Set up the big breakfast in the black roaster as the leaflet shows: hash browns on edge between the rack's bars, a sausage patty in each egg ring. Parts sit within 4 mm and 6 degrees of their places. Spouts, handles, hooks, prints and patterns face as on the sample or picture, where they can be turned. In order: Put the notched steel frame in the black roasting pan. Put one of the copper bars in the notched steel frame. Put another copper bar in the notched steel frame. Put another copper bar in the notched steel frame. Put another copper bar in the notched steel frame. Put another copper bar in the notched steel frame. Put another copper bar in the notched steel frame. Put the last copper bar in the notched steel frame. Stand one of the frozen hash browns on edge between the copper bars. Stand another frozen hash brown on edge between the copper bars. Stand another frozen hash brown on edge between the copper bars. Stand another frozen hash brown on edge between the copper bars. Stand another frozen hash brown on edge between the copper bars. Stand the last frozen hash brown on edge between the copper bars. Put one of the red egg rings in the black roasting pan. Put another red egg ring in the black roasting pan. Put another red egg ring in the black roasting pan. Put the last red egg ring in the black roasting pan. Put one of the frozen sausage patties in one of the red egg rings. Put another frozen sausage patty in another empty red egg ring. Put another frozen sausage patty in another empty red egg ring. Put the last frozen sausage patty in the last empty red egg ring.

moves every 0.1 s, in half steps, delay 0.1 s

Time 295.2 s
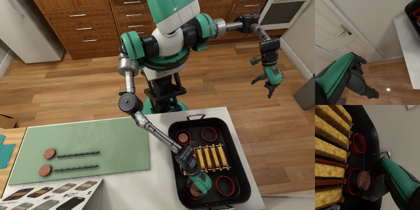C559 R544695257485590458592497461036t515511624i515579626m506544567r490542560l479540554e467652342 L633662371500600500446500584063t515507624i515400626m506457574r490459566l479461559e633635474

R497502500500500503500
R496506502503500505500
R496512502505500507500
R499514501503500505500
R500516500
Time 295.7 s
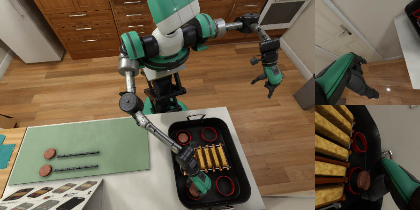C559 R543696257482590460592501461036t515511624i515579626m506544567r490542560l479540554e468652342 L633662371500600500446500584063t515507624i515400626m506457574r490459566l479461559e633635474

R500514500t501504500i500496499
R500508500t500501500i500499500
Rt500499500i500501500
R500500500i500501500
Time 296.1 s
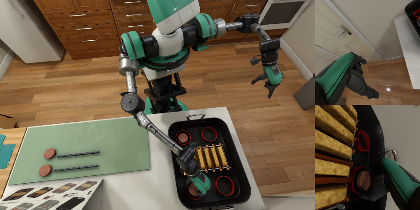C559 R543699257481590461592502461036t515511624i515580625m506544567r490542560l479540554e469652342 L633662371500600500446500584063t515507624i515400626m506457574r490459566l479461559e633635474

Rt500498500i500502500
Rt500497500i500502500
Rt500498500i500504500m500500503r500500502l500500502
Rm500500505l500498503
